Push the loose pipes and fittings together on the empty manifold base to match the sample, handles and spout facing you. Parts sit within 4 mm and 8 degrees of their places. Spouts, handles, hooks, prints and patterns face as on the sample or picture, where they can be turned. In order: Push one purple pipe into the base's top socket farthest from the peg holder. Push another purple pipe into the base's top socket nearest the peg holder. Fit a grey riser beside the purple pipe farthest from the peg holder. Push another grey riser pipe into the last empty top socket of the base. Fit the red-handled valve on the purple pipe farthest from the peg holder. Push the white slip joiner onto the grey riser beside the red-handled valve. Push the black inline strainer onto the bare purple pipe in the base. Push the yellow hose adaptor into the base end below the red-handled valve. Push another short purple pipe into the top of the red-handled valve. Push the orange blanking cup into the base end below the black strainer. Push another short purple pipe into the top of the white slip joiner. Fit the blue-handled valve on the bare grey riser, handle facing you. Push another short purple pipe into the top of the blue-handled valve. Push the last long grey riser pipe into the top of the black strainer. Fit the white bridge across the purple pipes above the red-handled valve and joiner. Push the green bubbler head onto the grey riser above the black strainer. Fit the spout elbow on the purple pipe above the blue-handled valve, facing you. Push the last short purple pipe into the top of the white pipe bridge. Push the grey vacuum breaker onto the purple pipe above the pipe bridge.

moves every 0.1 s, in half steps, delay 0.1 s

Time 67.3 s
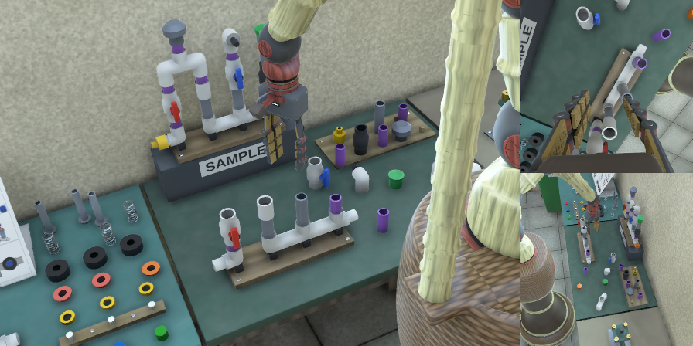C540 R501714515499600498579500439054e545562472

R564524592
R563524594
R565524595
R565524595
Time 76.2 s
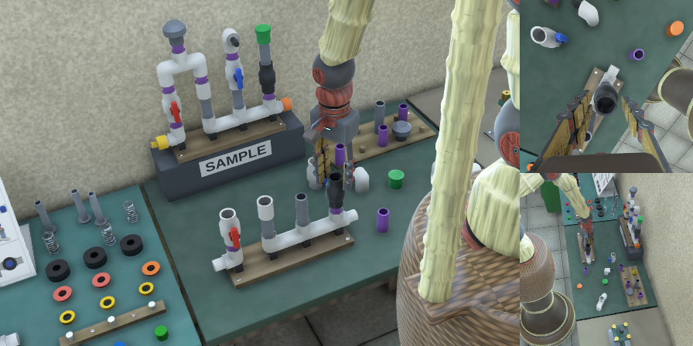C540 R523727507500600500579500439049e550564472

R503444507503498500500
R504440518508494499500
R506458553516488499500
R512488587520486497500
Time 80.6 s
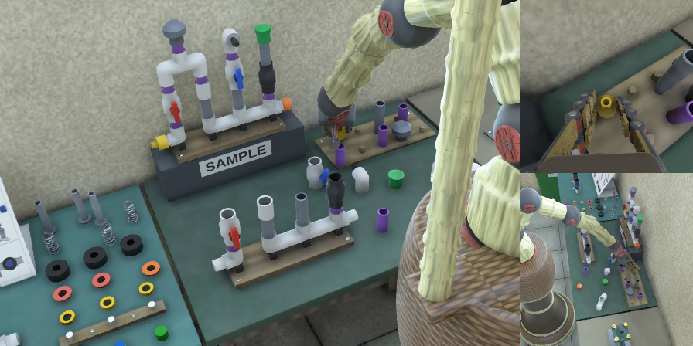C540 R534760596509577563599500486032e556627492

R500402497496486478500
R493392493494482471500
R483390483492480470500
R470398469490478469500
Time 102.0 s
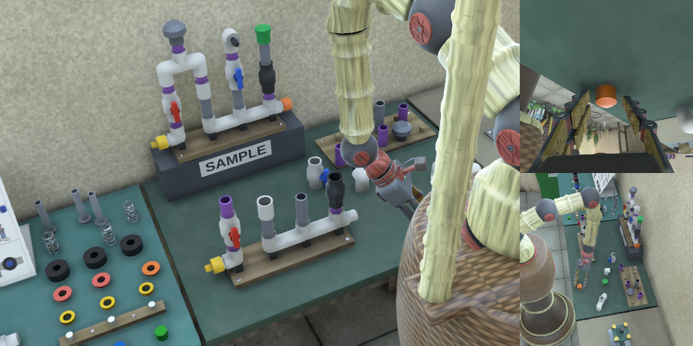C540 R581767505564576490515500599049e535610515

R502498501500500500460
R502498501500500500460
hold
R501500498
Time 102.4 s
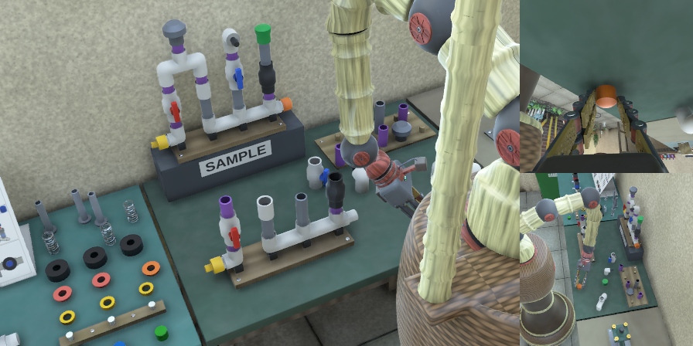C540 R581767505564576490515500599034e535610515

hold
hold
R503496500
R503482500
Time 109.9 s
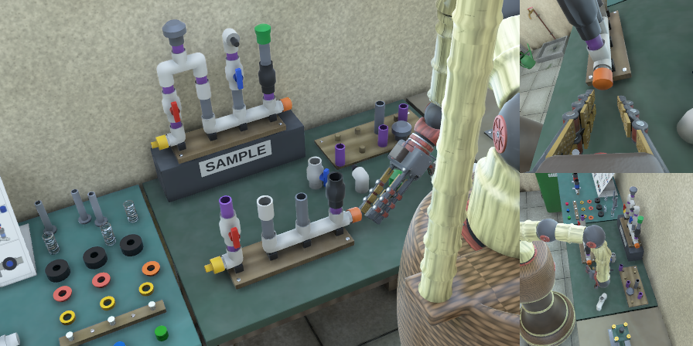C540 R546765517436563456463526589029e590618532

hold
hold
hold
R498500499
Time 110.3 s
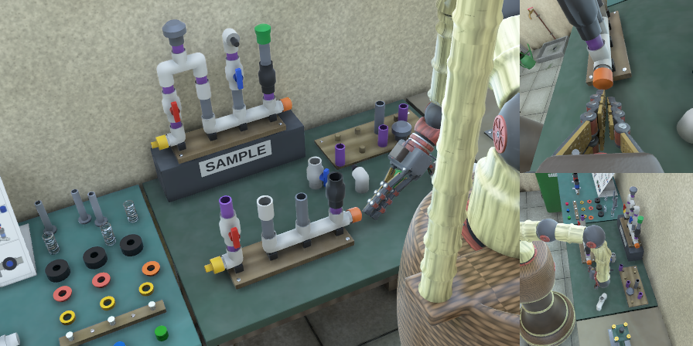C540 R546765517436563456463526589000e591618532

hold
hold
R492500494
R485500490
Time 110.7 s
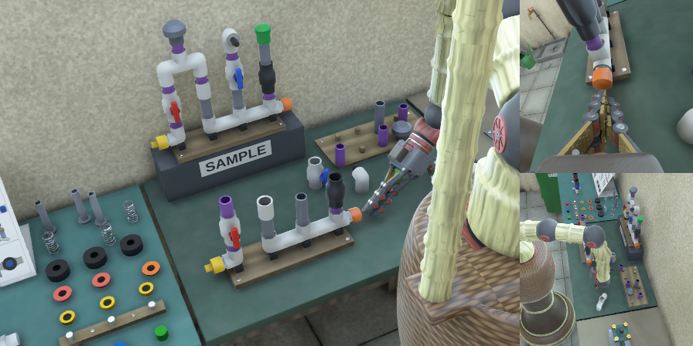C540 R545765517436563456463526589000e590618532

R481502489
R481504489
R478506487
R473506483
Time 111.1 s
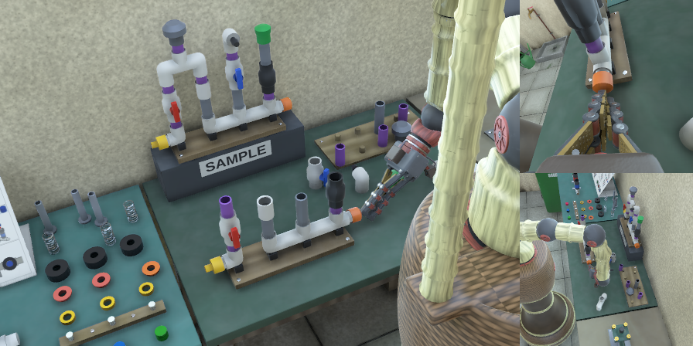C540 R544765516436563456463526589000e588618532

R473508483
hold
R477508484
hold
R479508485
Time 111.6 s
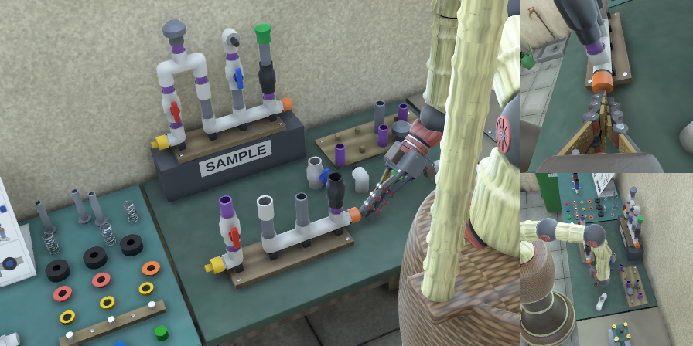C540 R543765516436562455463525589000e587618532

R490504490
R504496501501502498540
R521478512504502491540
R533458526507504483540
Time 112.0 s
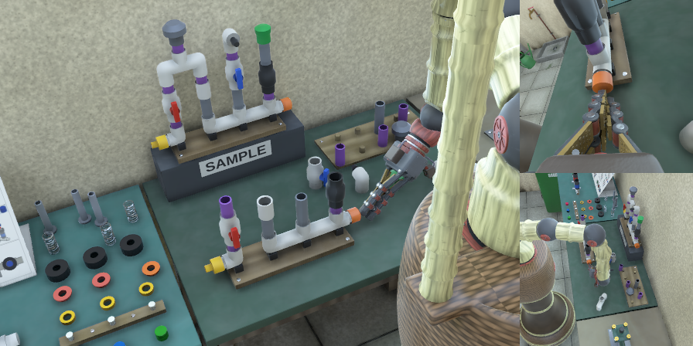C540 R544764517437564456463526589000e588616532

R533442543511506474540
R524436556515506469540
R503438571516506467540
R489446578516508467536
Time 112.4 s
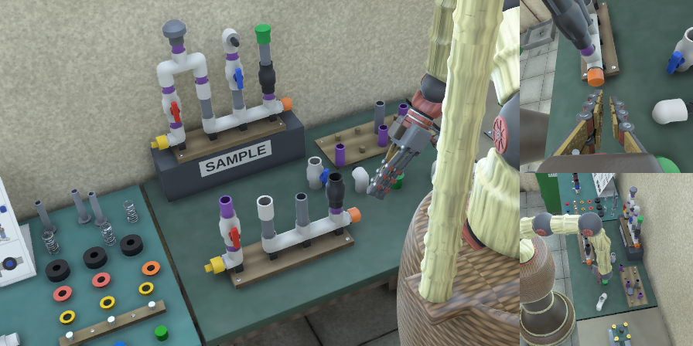C540 R550753526447577464471524593015e588601527

R475458583517508466500
R468464583517508466500
R461472585518508468500
R460478584518510468500
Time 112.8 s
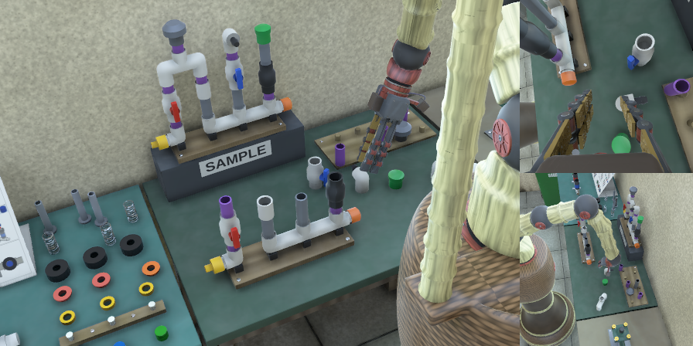C540 R544744546468592477483518597047e573585519

R457484585519510469500
R455490584519510469500
R459504579519510469500
R465518571520510472500
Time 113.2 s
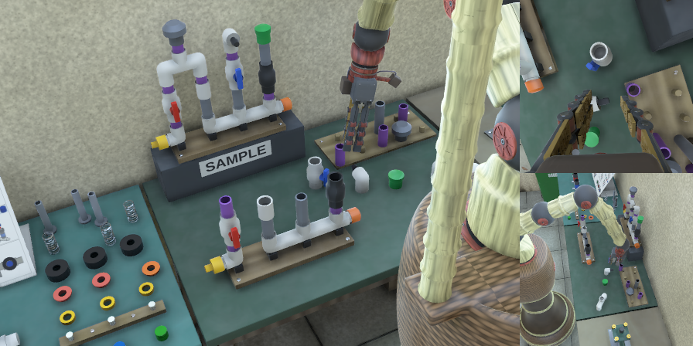C540 R535742563488599491493508599047e560585517

R476534547516508477500
R489538526514506483500
R499528509
hold
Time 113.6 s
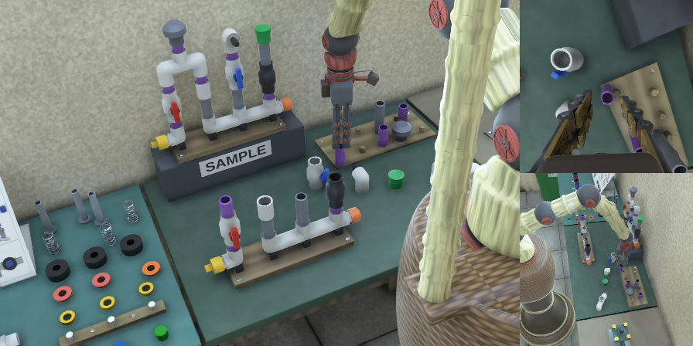C540 R531749571500600500498500600047e553592517

hold
hold
hold
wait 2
R504498498
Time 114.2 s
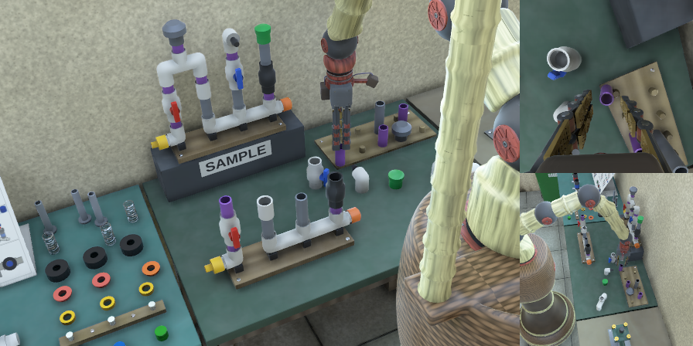C540 R532749571500600500498500600047e553592517

hold
R504498498
hold
hold
R501510498
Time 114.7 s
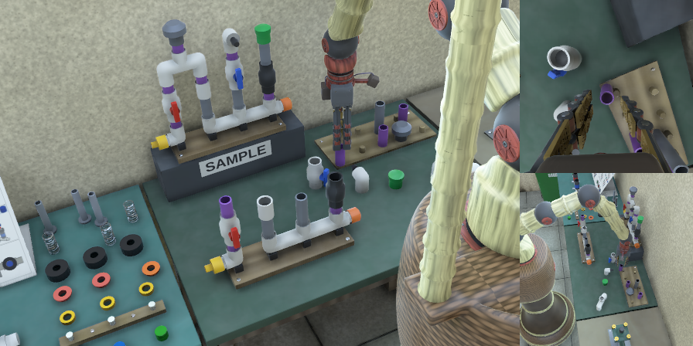C540 R532749571500600500498500600047e553592517

R501522498
R501534498
R502536501501500498487
R503534500
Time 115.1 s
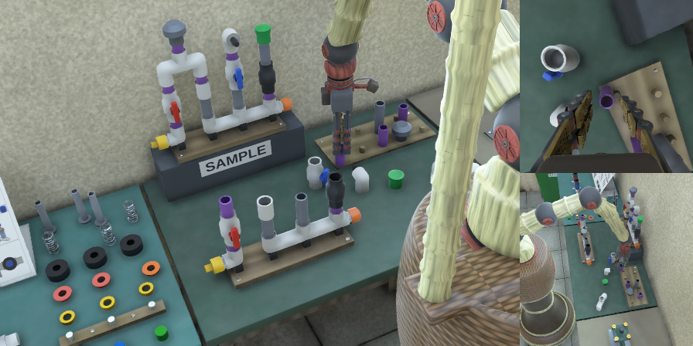C540 R532755571500600500498500600047e552597519

R501528498
R501516498
hold
hold
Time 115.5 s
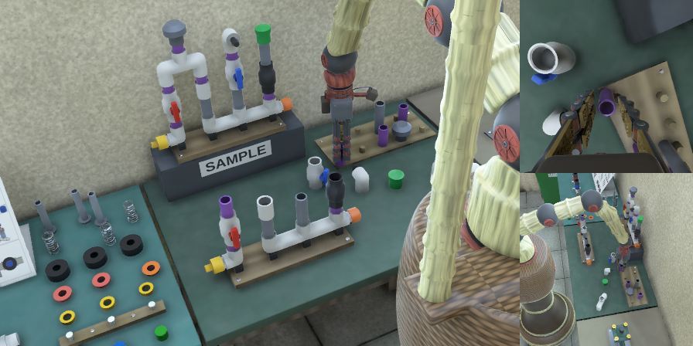C540 R532759571500600500498500600034e551600520

R501498498500500500466
R501498498
hold
hold
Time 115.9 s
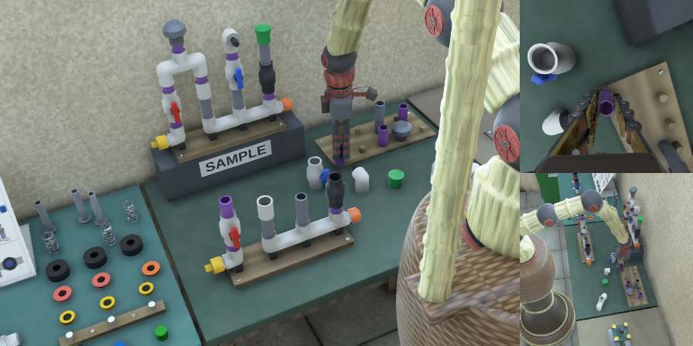C540 R532759571501600500498500600025e551600520

hold
hold
R501496498
R501482498
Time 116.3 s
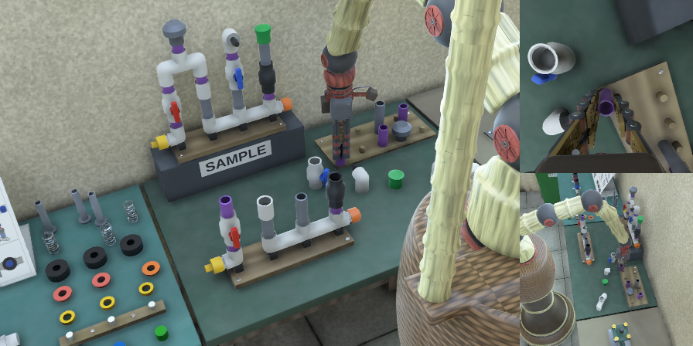C540 R532759571501600500498500600024e551600520

R501462498
R497440493
R493426483
R481420462
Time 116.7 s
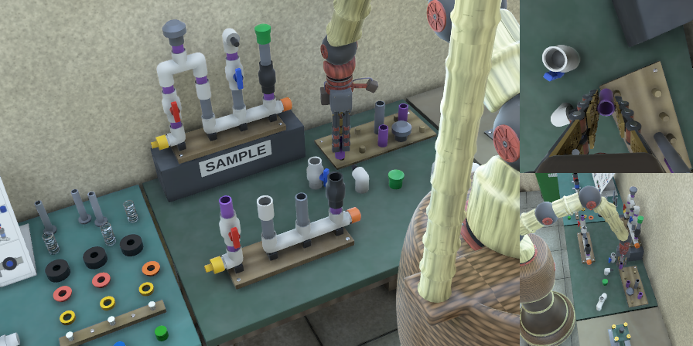C540 R531749569500600501498499600024e552591517

R469420444
R459428427
R455436419497498500500
R452444412
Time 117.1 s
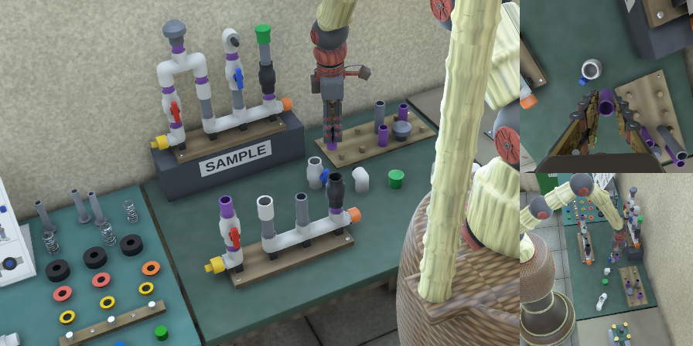C540 R523734556500600501497499600024e548576505

R452450412
R452454409
R450456408
R450454408
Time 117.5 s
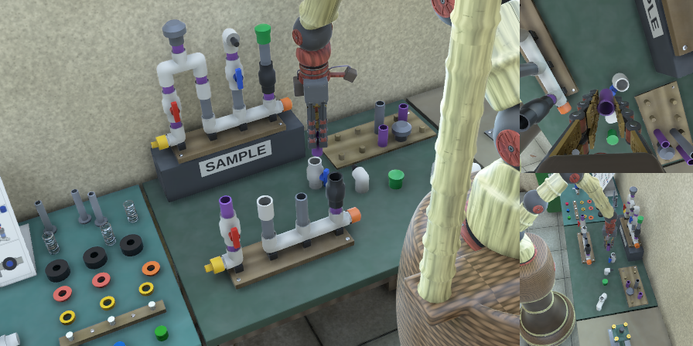C540 R512724538500600501497499600024e543565492

R452454409
R452456409
R452456409
R450458411498498499500
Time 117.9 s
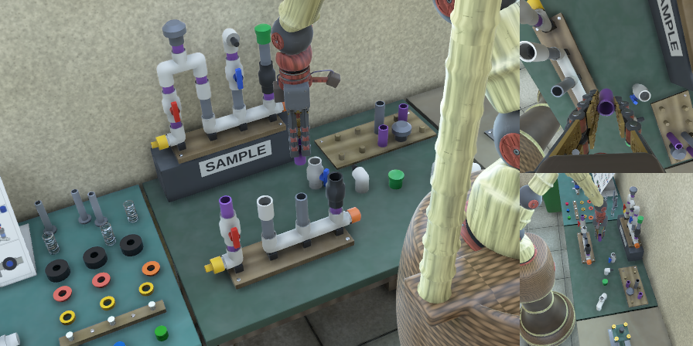C540 R502715520500600501497499600024e539557479

R450458411
R450464411
R454470413
R456484417
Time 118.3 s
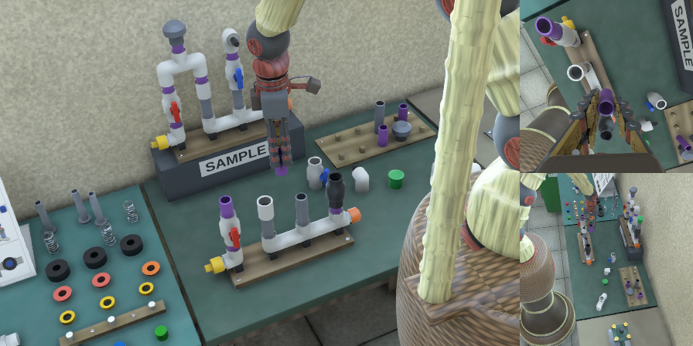C540 R491707503501600501496499600024e536551466

R458498424
R471518445
R483530466
R495526487
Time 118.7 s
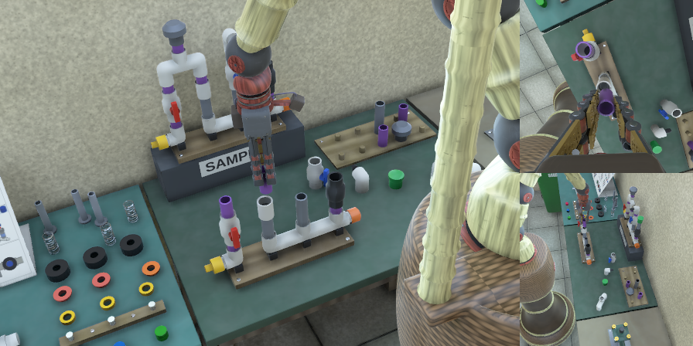C540 R484710491501600500496500600024e530552461

hold
R503500500500498503500
hold
hold
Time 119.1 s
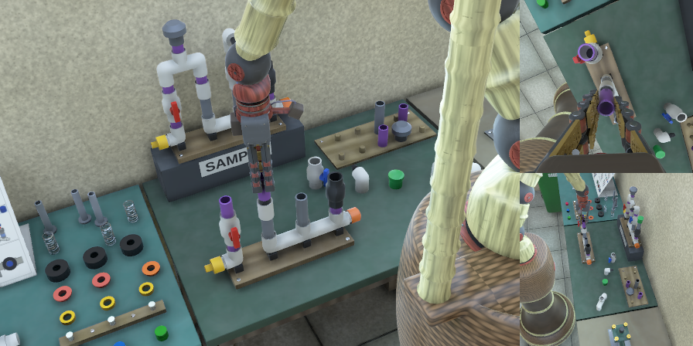C540 R484711491500600500495500600024e530553461

hold
hold
hold
R503496500
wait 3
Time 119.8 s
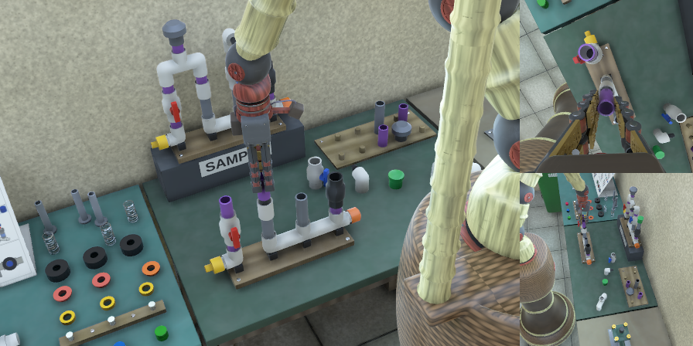C540 R484711491500600500495500600024e530553461

R502508501
R502516501
R503522500
R504520498
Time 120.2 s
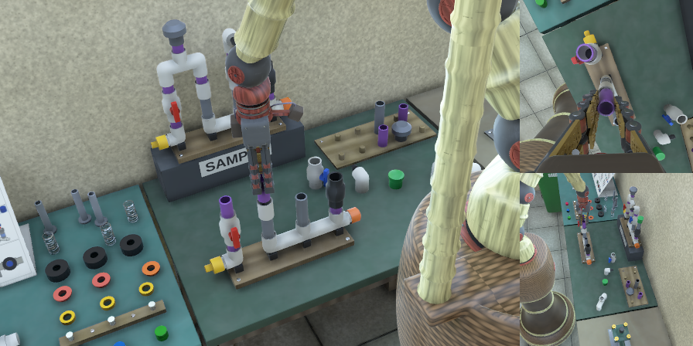C540 R483714491500600500495500600024e528555462

R505524496
R507528497
R507536497
R507538497
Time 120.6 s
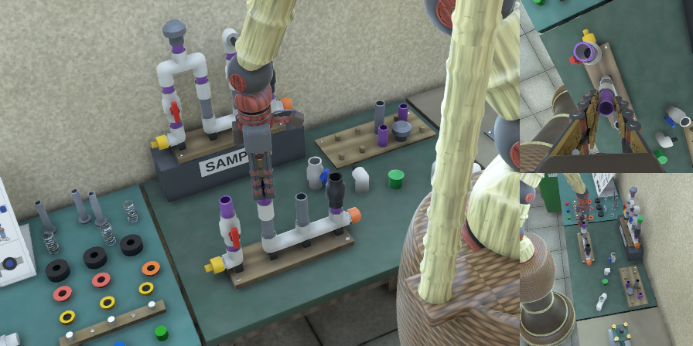C540 R484717491500600500495500600024e526556463

R507532497
hold
hold
R506508499
R504500498498500499517
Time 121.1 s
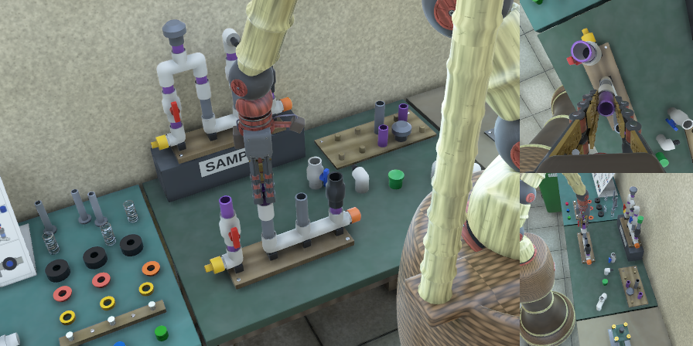C540 R484720491499600500495500600024e525558464

R504498498
hold
R504498498
hold
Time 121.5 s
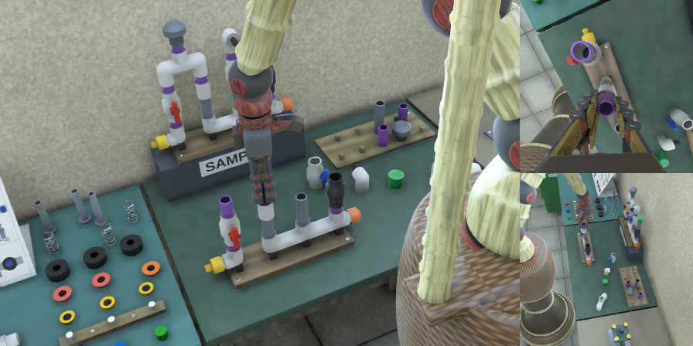C540 R484720491500600500495500600025e525558464

hold
hold
hold
R503494500
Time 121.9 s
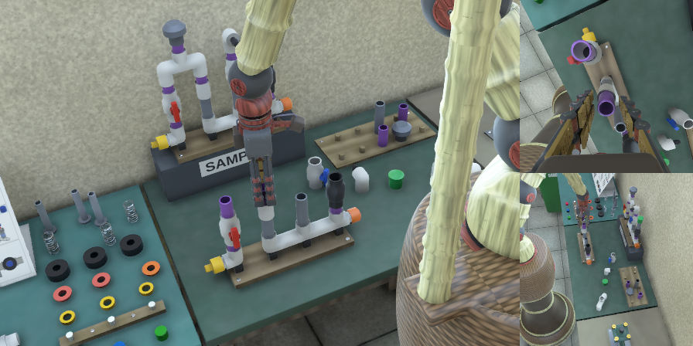C540 R484720491500600499495501600041e525558464

R503480500
R503462500500500500513
R504444501
R509436509500502500500
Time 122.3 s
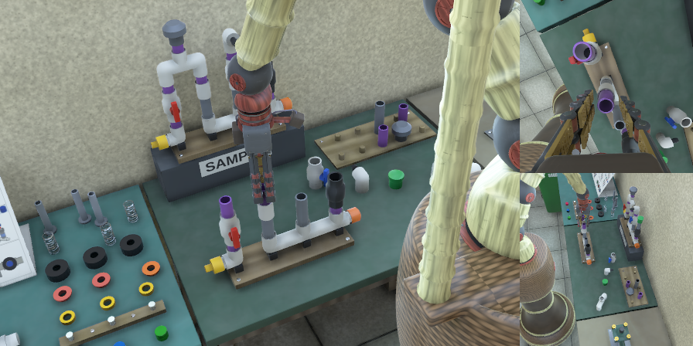C540 R484715491500600499495501600041e529554462

R521448539500504500500
R537474573500506500500
R546506594500508500500
R548528598501508498500
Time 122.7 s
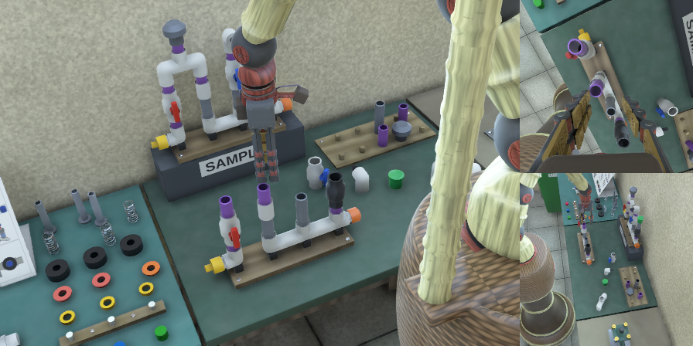C540 R488706498500600500498500600055e535551463

R548544595501508498500
R547550592501508498500
R547554592502508501500
R546554591503506500500
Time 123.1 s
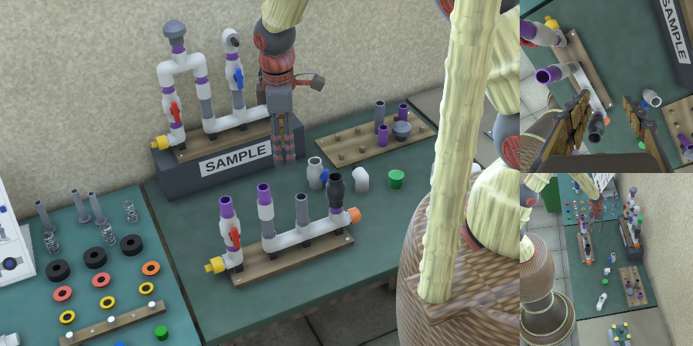C540 R498715521500600499504501600054e537560481

R544554590503506500500
R540554585503506500500
R539558579502506501500
R537560573503506500500
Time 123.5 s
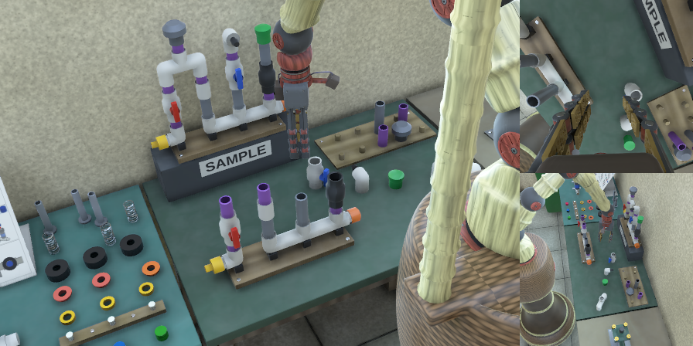C540 R507726539500600499509501600054e540570495

R532564562503506500500
R527564551503506500500
R519562536
R512552521502504501500
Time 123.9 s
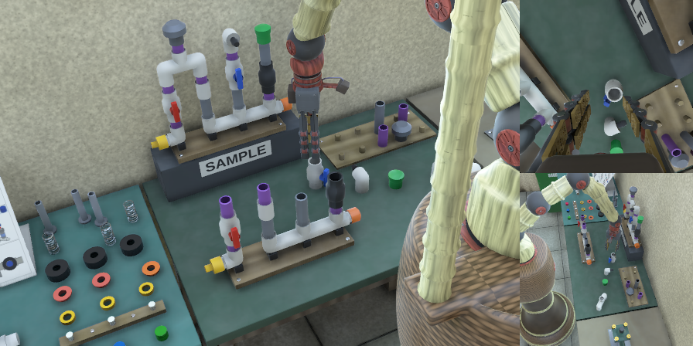C540 R513739551501600499513501599054e541582505

R505532506
hold
hold
hold
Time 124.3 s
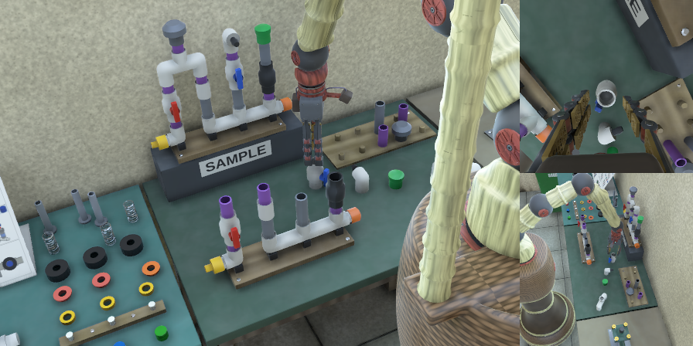C540 R514745553500600499514501599054e541585507

R501514498
R501530498500500500487
R501540498
R500534500
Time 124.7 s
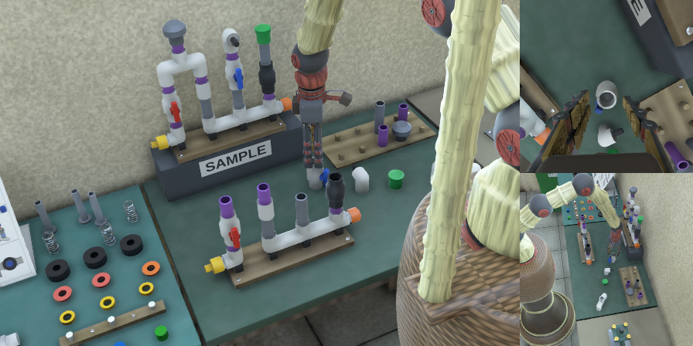C540 R514749552500600499514501599054e539589509

R502522497502502501500
hold
R503498500
R503498500500500500460
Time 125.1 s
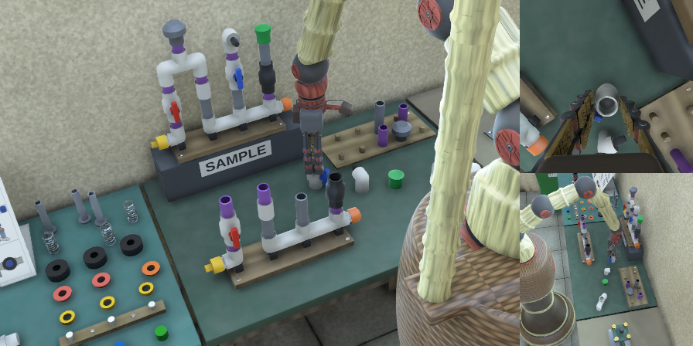C540 R514753552500600500515500599041e539592510

R503498500500500500460
R503498500500500500462
hold
hold
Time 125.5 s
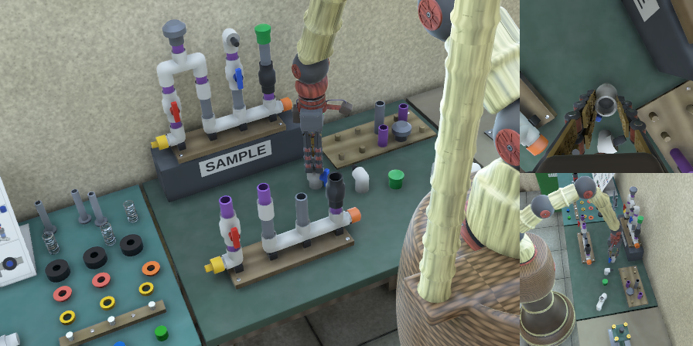C540 R514753553500600500515500599033e539592510

hold
R501494498
R501480498
R501462498
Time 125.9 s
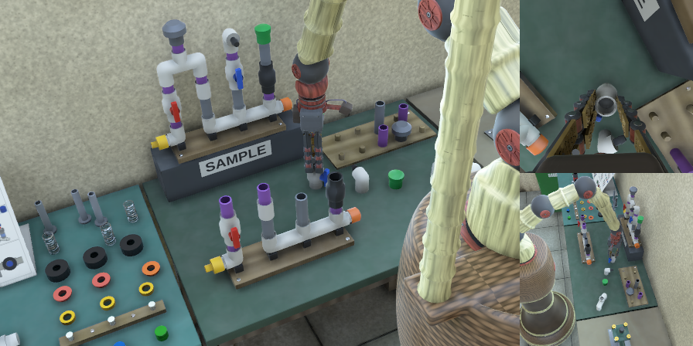C540 R514753552500600500515500599033e539591509

R502440497500504500500
R501424488500510500500
R497408476500516500500
R494402457500518500500
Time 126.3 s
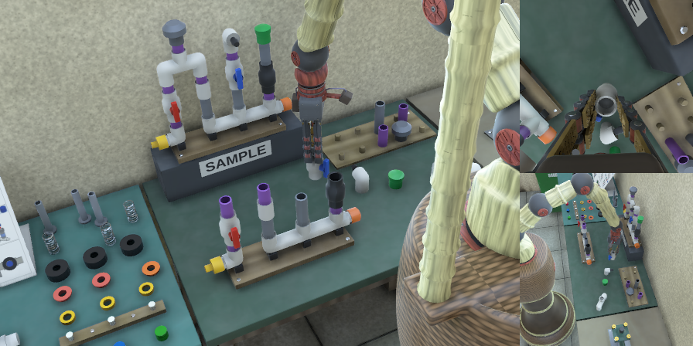C540 R514742552500600500518500598033e541583505

R491406440498520499500
R489416426498522499500
R489426416498522499500
R486432409498520499500
